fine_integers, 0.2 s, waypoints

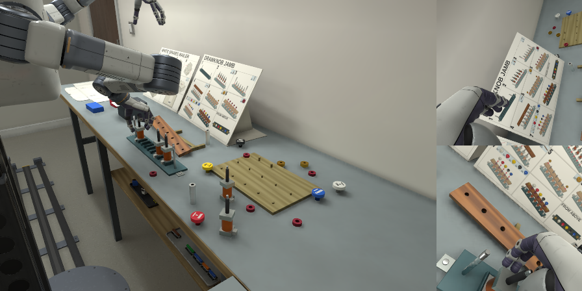R 374 125 64, 0 2 -100, 99 16 0, 41, tips 16 19 124, 24 75 125, 6 75 125, -10 41 60, -22 40 55. L 511 377 432, 0 0 -100, -77 64 0, 96, tips 15 12 123, 21 -106 124, 4 -106 125, -13 -107 122, -28 -104 102. Base. Camera 148 -1027 509, 40 81 -42, 90 -44 -1
37445,12499,6449,-20220,-23854,-174,4062,1552,1928,12406,2354,7488,12520,602,7492,12527,-963,4108,5978,-2186,4037,5467,51079,37714,43206,13278,-28472,-34,9600,1508,1198,12309,2107,-10567,12423,400,-10621,12529,-1251,-10687,12155,-2813,-10439,10221,0,0,0

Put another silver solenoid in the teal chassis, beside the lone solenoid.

37401,12410,7649,-20220,-23851,-177,4145,1572,1867,12410,2324,7545,12519,598,7509,12523,-1013,4152,6267,-2130,3954,5850,51080,37700,43214,13275,-28475,-34,9600,1508,1197,12309,2107,-10567,12423,400,-10621,12529,-1251,-10687,12155,-2813,-10439,10221,1,-10,3
